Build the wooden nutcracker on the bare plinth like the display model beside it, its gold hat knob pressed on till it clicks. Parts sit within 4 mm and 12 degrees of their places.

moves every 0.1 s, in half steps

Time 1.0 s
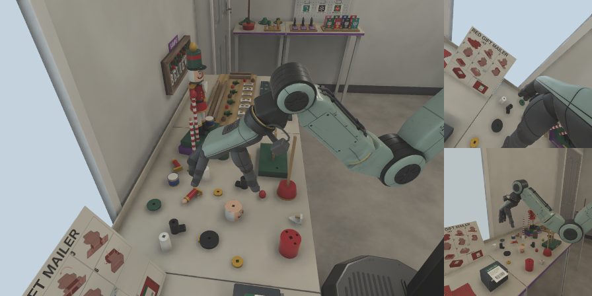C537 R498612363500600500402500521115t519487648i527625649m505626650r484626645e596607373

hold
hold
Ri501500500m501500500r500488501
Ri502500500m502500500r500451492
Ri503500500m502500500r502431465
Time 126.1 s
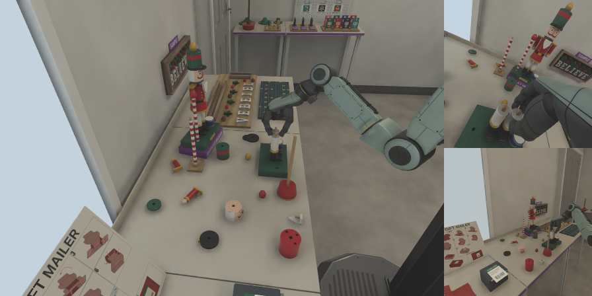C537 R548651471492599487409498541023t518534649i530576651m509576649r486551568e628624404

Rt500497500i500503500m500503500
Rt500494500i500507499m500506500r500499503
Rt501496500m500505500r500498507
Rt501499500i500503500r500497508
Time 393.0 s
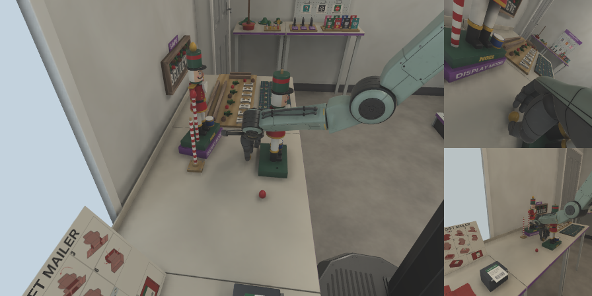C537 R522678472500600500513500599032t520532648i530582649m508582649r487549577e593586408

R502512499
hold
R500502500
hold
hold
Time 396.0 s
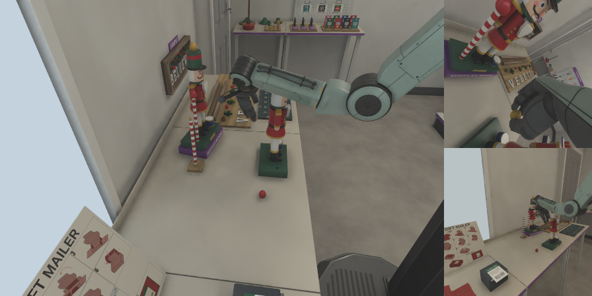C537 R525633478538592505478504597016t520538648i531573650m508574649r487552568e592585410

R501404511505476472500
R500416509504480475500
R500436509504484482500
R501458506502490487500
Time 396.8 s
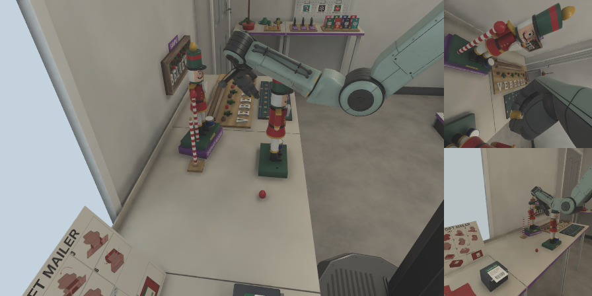C537 R526614481553584516463506593017t520537648i531573650m508574649r487552567e586582411

hold
hold
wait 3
R502488499499496503500
R503474496498492508500
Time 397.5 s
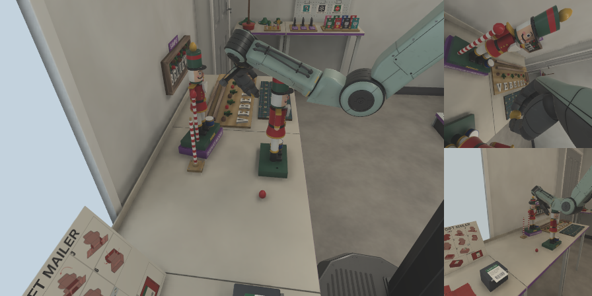C537 R526613481551584516461506592017t520537648i531573650m508574649r487552567e587582411

R502454492494490515500
R502438492494486519500t502512497
R504438491492482523500t502514496i498493498m500493498
R507446492488478525500t502516496i498492498
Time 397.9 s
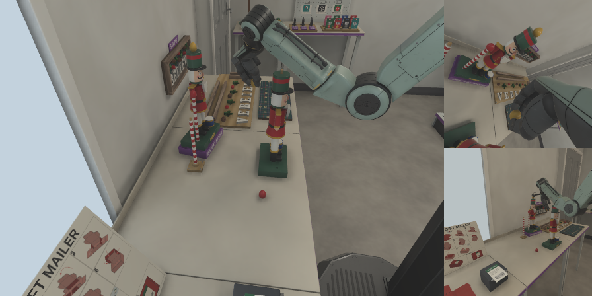C537 R526601479535592517450503586017t520538648i531573650m508573650r487552567e591585411

R510450492487478526500m499492497
R511450492484480525500i498491497
R515446490481480524500
R517442489483480523500
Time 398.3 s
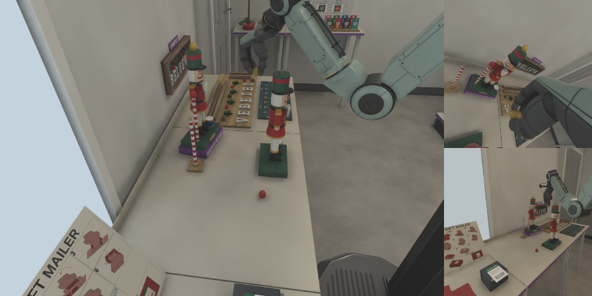C537 R527589476514599510435501576016t520538648i531573650m507573650r487552567e597587414

R517444489484480520500
R513450491485484518500
R509468495486488512500
R506486499490492508500
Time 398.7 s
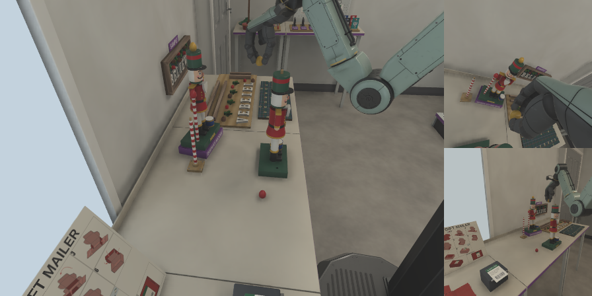C537 R529580474501600501427500568016t520538648i531573650m507573649r487552567e599586419

Rt501514496i498493498m501494498
R500498500498500501500t501511497i499494498m501495498
hold
hold
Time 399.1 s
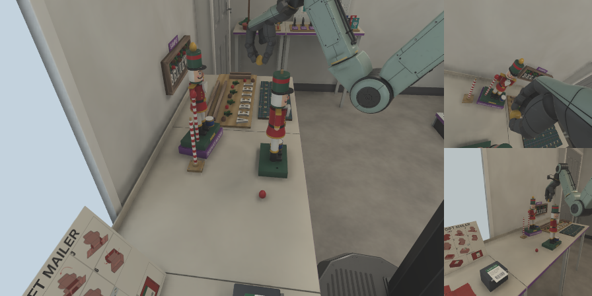C537 R530580474500600500426500568017t520538648i532573650m508574650r487552567e600586420

B499500500
B491500500
B478500500
B466500500
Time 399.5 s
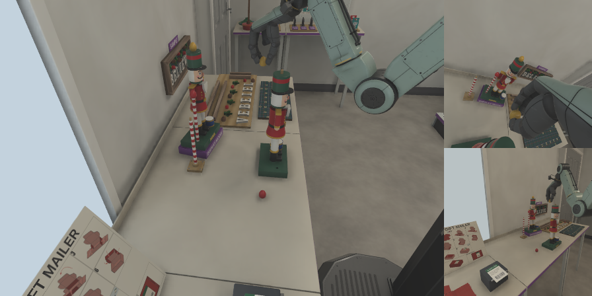C537 R534581473501600500426501568017t520538648i532573650m508574650r487552567e604586419

B461500500
B465500500
B478500500
hold
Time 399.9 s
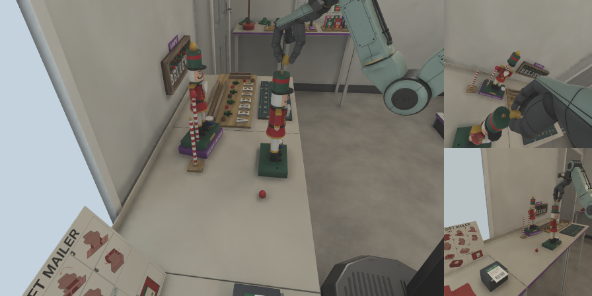C537 R550579470499600500427499568017t520538648i532573650m508574650r487552567e618586416

hold
hold
hold
hold
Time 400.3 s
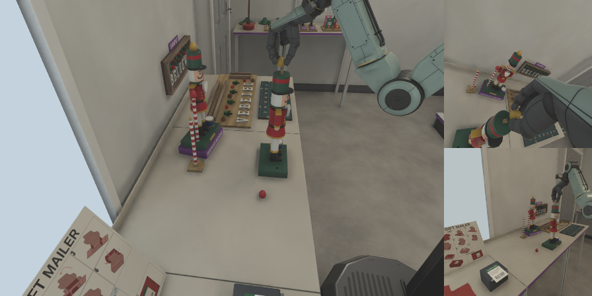C537 R547580470500600500426500568017t520538648i532573650m508574650r487552567e617586416

hold
hold
hold
hold
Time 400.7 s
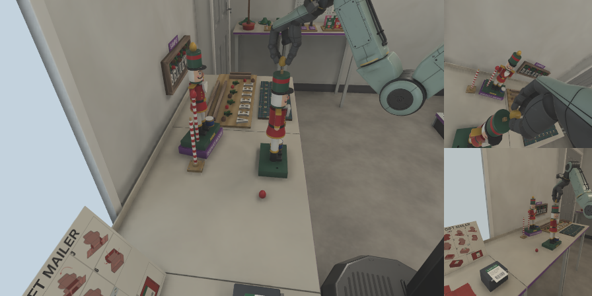C537 R547580470500600500427500568017t520538648i532573650m508574650r487552567e618586416

hold
hold
hold
hold
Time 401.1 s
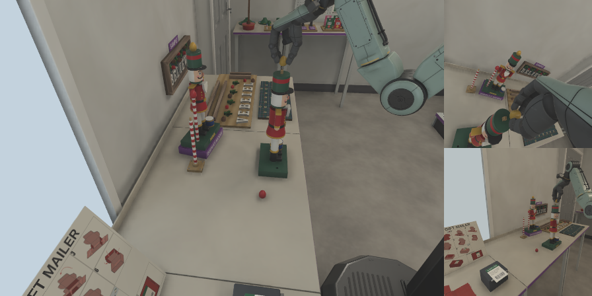C537 R548580470500600500427500568017t520538648i532573650m508574650r487552567e618586416

hold
hold
hold
hold
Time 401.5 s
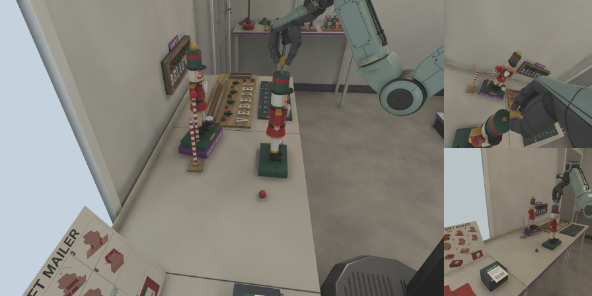C537 R548580470500600500427500568017t520538648i532573650m508574650r487552567e618586416

hold
R499500489
R497500481
R497502481
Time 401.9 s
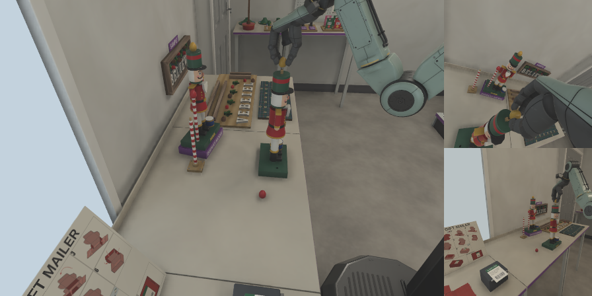C537 R547580468500600500426500568017t520538648i532573650m508574650r487552567e618586415

R499504487
R501508493
R501512497
R500512500
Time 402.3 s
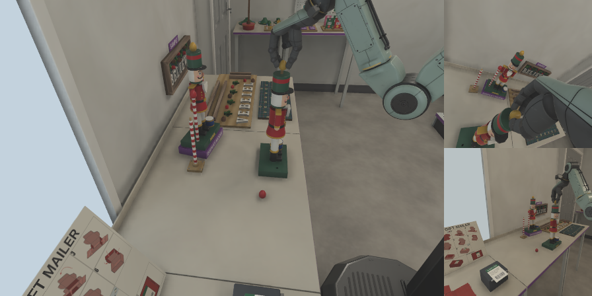C537 R547582466500600500427500568017t520538648i532573650m508574650r487552567e619587413

R500510500
R500508500i498493498m500494497
Rt501514496m500493497
Rt501516495i498492498
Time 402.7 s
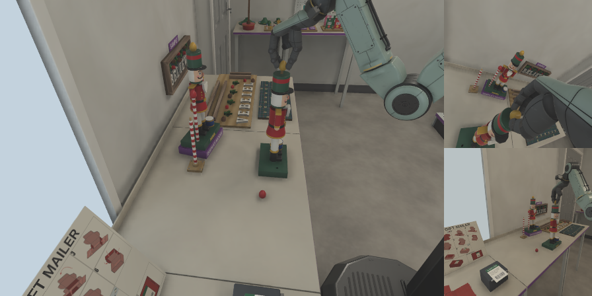C537 R547582466500600500426500568016t520538648i531573650m508573649r487552567e619587413

Rt502517495m500492497
R500506500
R500498500
R501490502
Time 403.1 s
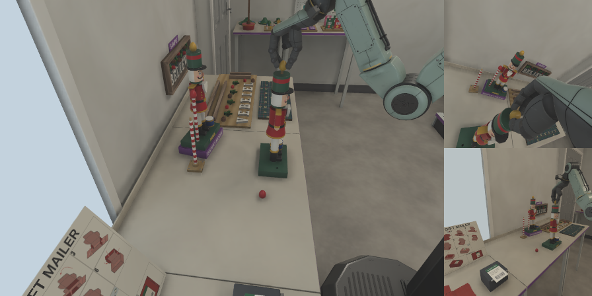C537 R547582466500600500426500568016t520538648i531573650m508573649r487552567e619587413

R499488507t501514496i498492498m500493498
R501490513t501511497i498494498m500495498
R502494517
R503496519
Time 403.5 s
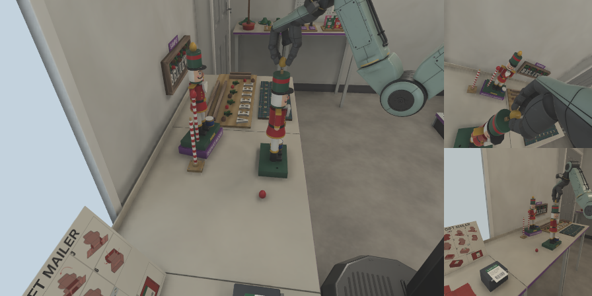C537 R548580469500600500427500568017t520538648i531573650m508574649r487552567e618586415

hold
R499500503
hold
hold
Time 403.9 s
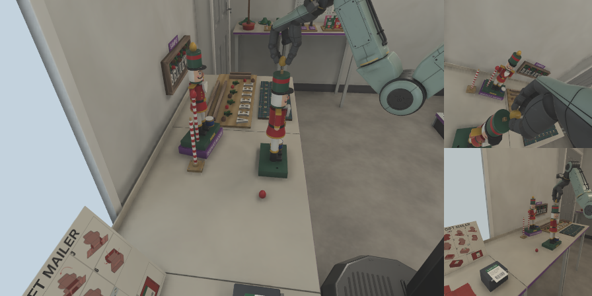C537 R548580470500600500427500568017t520538648i531573650m508574649r487552567e618586416

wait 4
R500500500
hold
hold
R499500494
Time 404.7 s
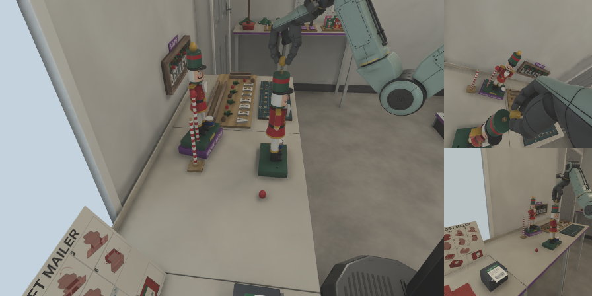C537 R548580470500600500427500568017t520538648i531573650m508574649r487552567e618586416

R499500485501500502500
R497500481
R498502483
R499506489
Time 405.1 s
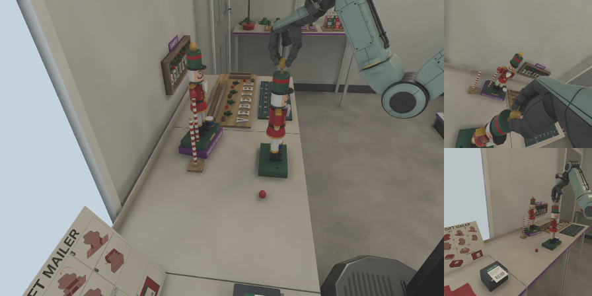C537 R547580466499600501426499568017t520538648i531573650m508574649r487552567e618586414

R501508497
R500510500
R498510501
R500508500
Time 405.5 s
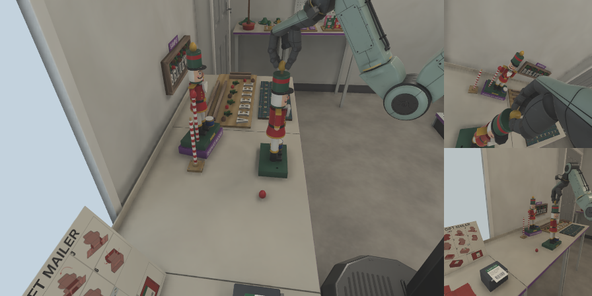C537 R547582466499600500426499568017t520538648i531573650m508574649r487552567e619587413

R500508500
hold
hold
hold
Rt501518495i498490497m499491497r500499501
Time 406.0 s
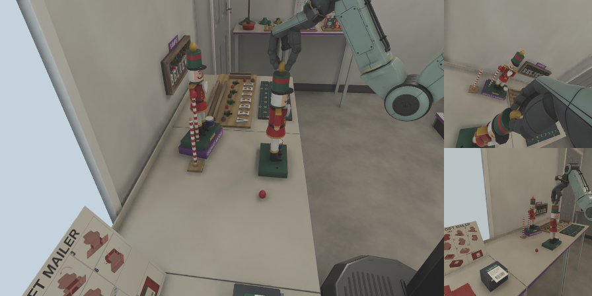C537 R547583466499600500426499568017t520538648i531573650m508574649r487552567e620588412

R500502500t502524492i498487496m499488495
R500506500t502525491
R500510500
R500512500t502523492r500501500
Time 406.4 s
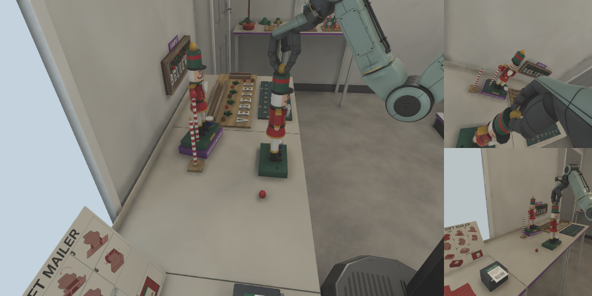C537 R547585466499600500426499568015t520538648i531573650m508573649r487551568e620588412

R500512500t502522492m500489495
R500514500t502523492
R500516500t502526490i497486495m500487494
R500520500t503529489i497485494m500486494
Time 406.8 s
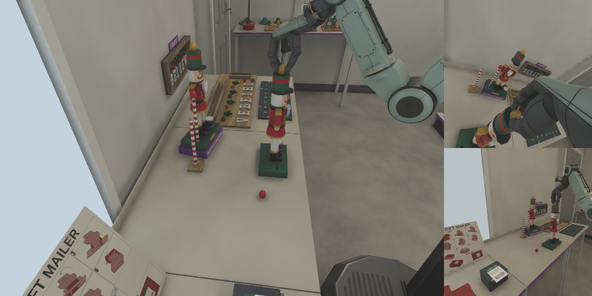C537 R547585466498600501427498568015t520538648i531572650m508573649r487552568e621588411

R500524500t503531488i497484494
R500530500t503532487m499485493
R500534500t503533487i496484494
hold
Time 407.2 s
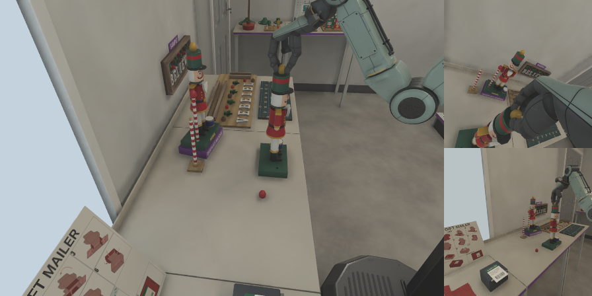C537 R547585466498600502427497568014t520539648i531572650m508573648r487552568e622589411

R498532501t504533486i496483493m499484493
R498524501
R498514501
R498508501
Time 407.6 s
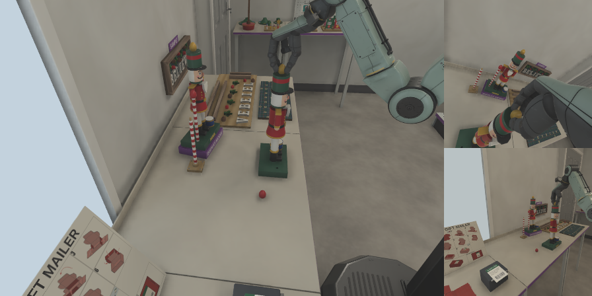C537 R547585466499600501426498568014t520539648i531572649m507573648r487552568e621589411

R500502500
hold
R501502502
Rt503532487i497484494
hold
Rt502524491i498488496m500489495
Rt501508498i499496499m500496499
Rt500499500i499500500m500501500
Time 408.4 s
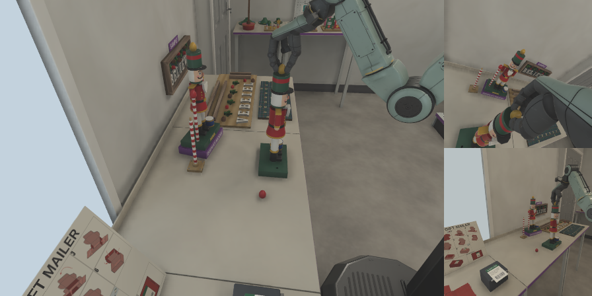C537 R547585466499600501427499568015t520538648i532572650m507573649r487552568e621588411

Ri499501500
Rm500501500
Rt500500499i500501500m500501500
Rt500498500i500503500m500503500
Rt500494500i500508499m500508500r500498503
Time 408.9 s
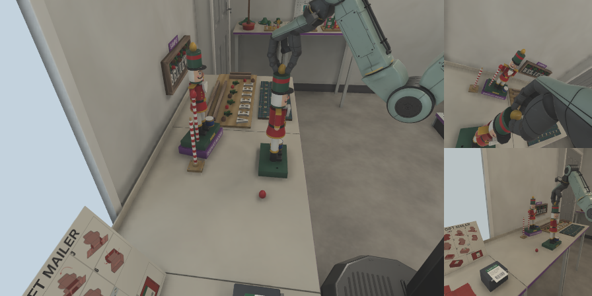C537 R547585466499600500426499568021t520535648i531575650m507576649r487552568e621588411

Rt500489501i500512500m501512501r500499506
Rt500492501i500508501m501508501r500499506
Rt500497500m501503500r500499506
Rr500498505
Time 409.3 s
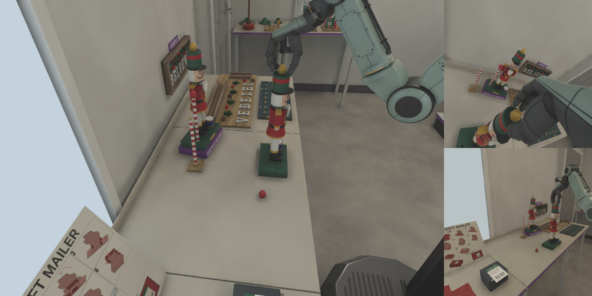C537 R547586466499600500427499568040t520526649i531586650m508586650r487550575e621588411

Rr500498505
Rr500499503
R500496500
R500484500
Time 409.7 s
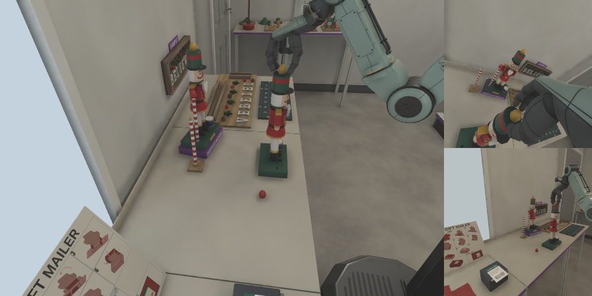C537 R547585466499600500427499568039t520527648i531586650m508586649r487548580e621588411

R499470498
R496462497
R493464492498502501500
R478480480496506502500
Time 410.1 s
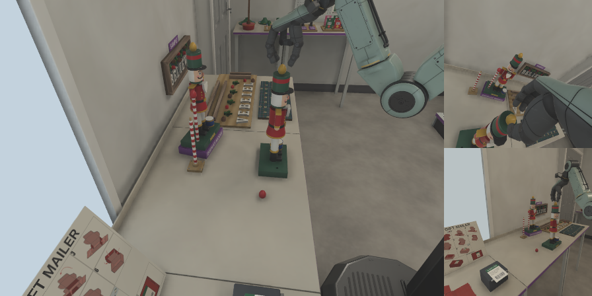C537 R546578466499600500427499568039t520527648i531586650m508586649r487548580e617586414

R463500466495506503500
R455526447496506505500
R454548436496508505500
R463564432494508506500
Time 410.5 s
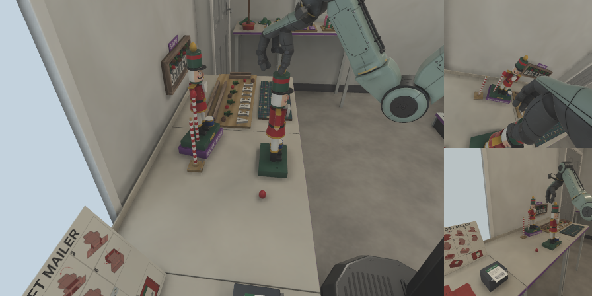C537 R537583455496600497431500572039t520527648i531586650m508586649r487548580e615587408

R474574432493506508500
R488584436493506508500
R495588441495506507500
R502592446495506507500
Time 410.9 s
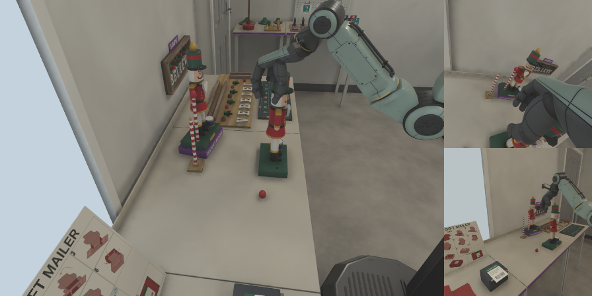C537 R532600441491599493435500576039t520527648i531586650m508586649r487548580e626593397

R507596451495504507500
R508596457496504505500
R510600460496504505500
R510600467496504505500
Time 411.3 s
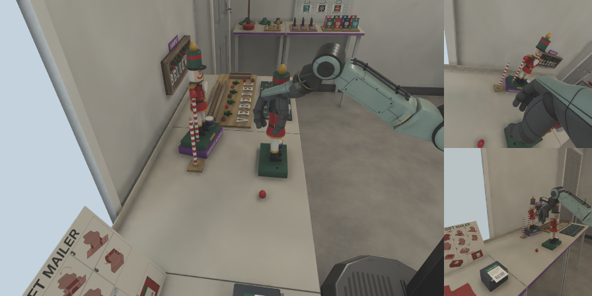C537 R534622431487599490437500578039t520527648i531586650m508586649r487548580e640597389

R507604471497502504500
R503604476497502504500
R500604479497502504500
R495604482
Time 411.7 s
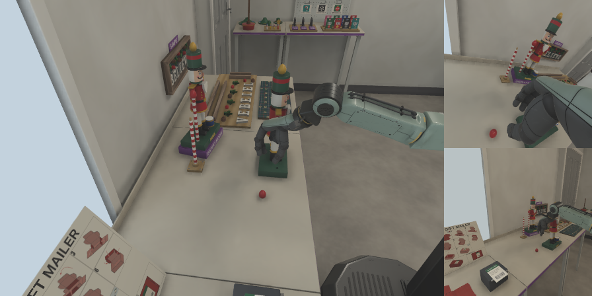C537 R534645425484598488439500579039t520527648i531586650m508586649r487548580e647598386

R493604483
R491594487
R488580491499502503500
R489558492
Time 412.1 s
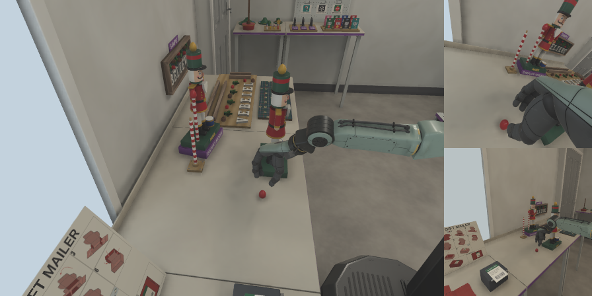C537 R532666422483598487439500579039t520527648i531586650m508586649r487548580e646598386

R494538497
R497518499
hold
hold
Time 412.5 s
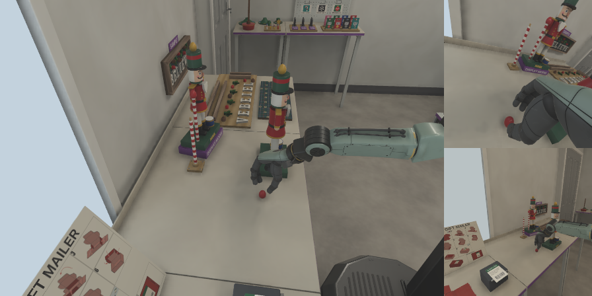C537 R532671421483598487439500579039t520527648i531585650m508586649r487548580e645598387

hold
hold
R499502498
R499506498
R501508497
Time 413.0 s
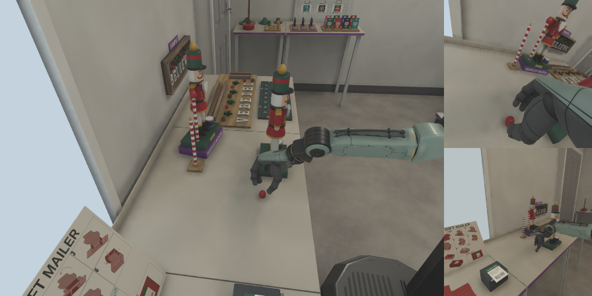C537 R531672421483598487439500579039t520527648i531585650m508586649r487548580e645598387

R503510496502502499500
R503512496
R499512498
R497510499
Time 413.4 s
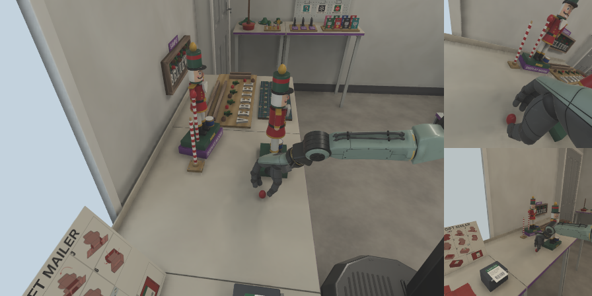C537 R531675420483598488440499580039t520527648i531585650m508586649r487548580e644598387

R499510498
R499510498
R499510498
R499512498
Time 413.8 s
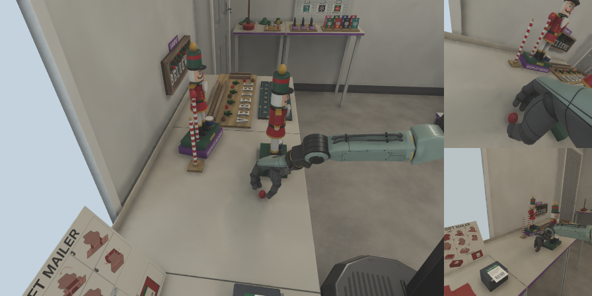C537 R531677420483598488440499580039t520527648i531585650m508586649r487548580e643598387

R499512498
R497510499
R497510499
R499508498
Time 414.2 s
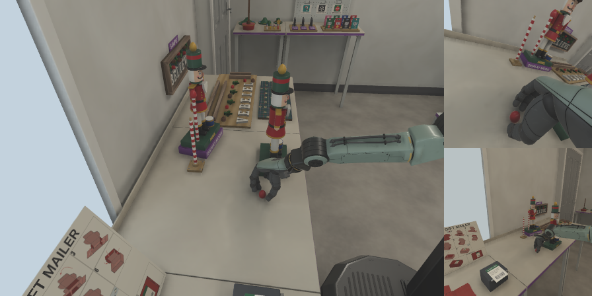C537 R531680420483598488440499580039t520527648i531585650m508586649r487548580e642598387

R499504498
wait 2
Ri500496499
Rt500504500i500493499m500496500
Rt500507501i500490500m500493501
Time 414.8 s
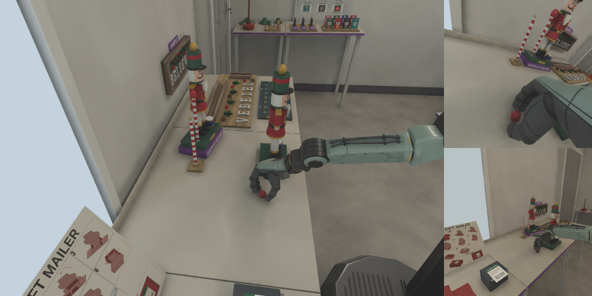C537 R531680420483598488440499580036t520528648i531582650m508585649r487548580e642598387

Rt499510500i499490500m500490500
Rt499511500i499496500m500489500
Rt500504500i500496500m500495500
Rt500500499i500498500m500500499
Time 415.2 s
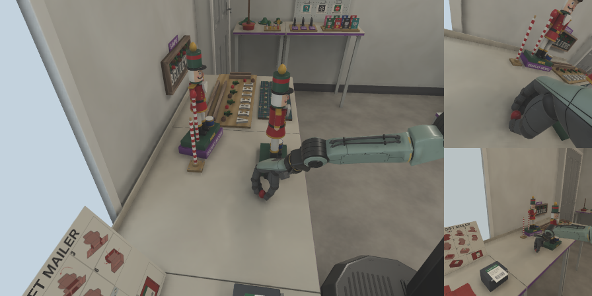C537 R531680420483598488440499580019t519536649i531574650m508575650r487548580e642598387

Rt501507498i499495499m500497498r500500498
Rt501515495i499493497m499494497r500500496
hold
R500498500t501511497i499495498m500495498r500500496
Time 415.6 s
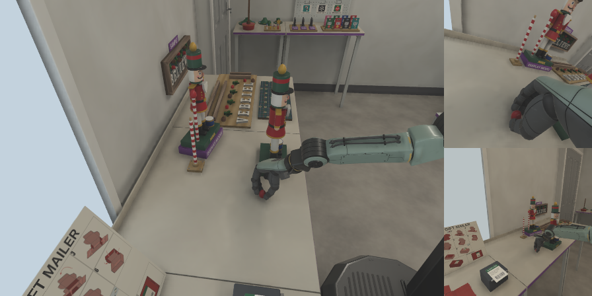C537 R531680420483598488440499580017t519538648i531572650m508575649r487548576e642598387

R500490500t501509497r500500497
R500480500r500500497
R498474501r500501497
R496474502499500498500
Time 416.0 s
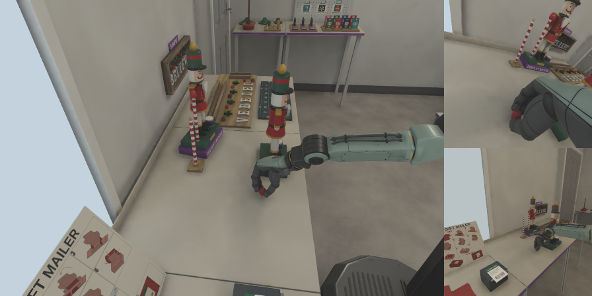C537 R531676420483598488440499580017t520537648i531572650m508575649r487549572e643598387

R486472512t501510498r500501497
R471466525
R456454540r500501497
R450442550
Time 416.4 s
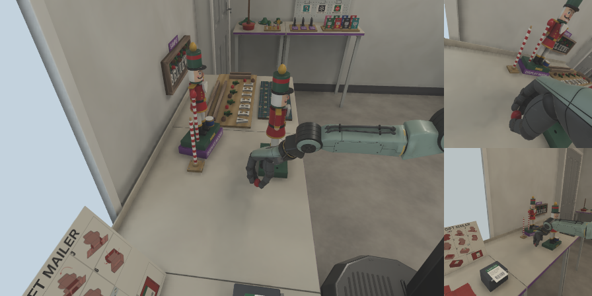C537 R525668425484598488440500580017t520537648i531572650m508575649r487550569e638597389

R444432556502500499500
R445428558r500502499
R445426558
R442426557
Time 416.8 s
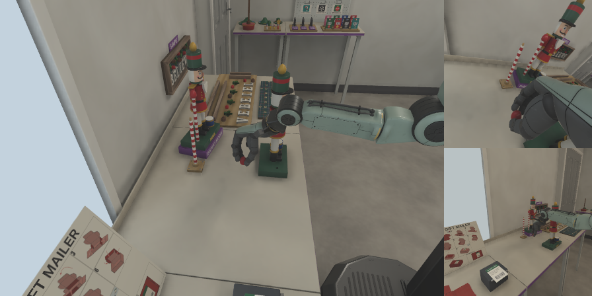C537 R513653438484598488440500580017t520537648i531572650m508575649r487552567e625593395

R438430554
R435430552
R434432550
R430434547
